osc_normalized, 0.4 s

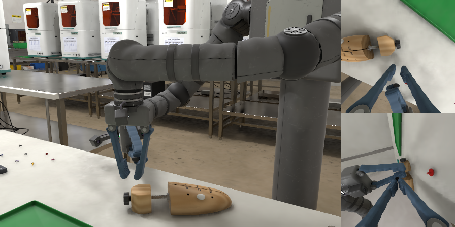R 584 -71 873, 32 94 -12, -11 -9 -99, 2. L 623 -45 851, -1 -1 -100, 65 -76 0, 15. Camera 975 562 1160, -59 -77 -24, -79 61 0

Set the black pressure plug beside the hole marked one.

[0.000, 0.000, 0.000, 0.000, 0.000, 0.000, 1.00, -0.059, -0.052, 0.011, 0.000, 0.000, 0.000, 0.75]
